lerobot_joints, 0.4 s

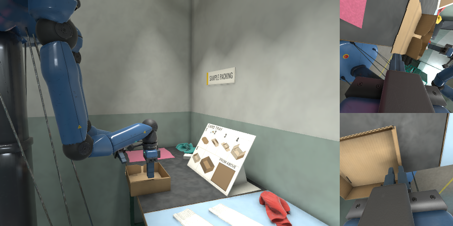R joints -24 1 100 0 -101 30, 413 -67 87, 0 -1 -100, -9 -100 1, 12. L joints 51 5 68 46 -108 -36, 354 313 37, 22 -82 -53, 13 -52 85, 0. Torso joints 782. Base. Camera 155 -943 462, 38 92 -10, 93 -38 -1
{"right_j1.pos": -24.4, "right_j2.pos": 1.5, "right_j3.pos": 100.0, "right_j4.pos": -0.4, "right_j5.pos": -101.4, "right_j6.pos": 29.5, "right_grip.pos": 13, "left_j1.pos": 51.3, "left_j2.pos": 4.8, "left_j3.pos": 67.5, "left_j4.pos": 46.0, "left_j5.pos": -108.4, "left_j6.pos": -36.2, "left_grip.pos": 0, "t1.pos": 781.6, "forward.pos": 0.0, "left.pos": 0.0, "turn_left.pos": 0.0}

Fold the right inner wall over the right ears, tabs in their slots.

{"right_j1.pos": -28.5, "right_j2.pos": 5.4, "right_j3.pos": 93.4, "right_j4.pos": -0.2, "right_j5.pos": -98.8, "right_j6.pos": 34.1, "right_grip.pos": 29, "left_j1.pos": 51.2, "left_j2.pos": 4.7, "left_j3.pos": 67.7, "left_j4.pos": 46.0, "left_j5.pos": -108.4, "left_j6.pos": -36.1, "left_grip.pos": 0, "t1.pos": 781.8, "forward.pos": -0.1, "left.pos": -0.1, "turn_left.pos": 0.0}
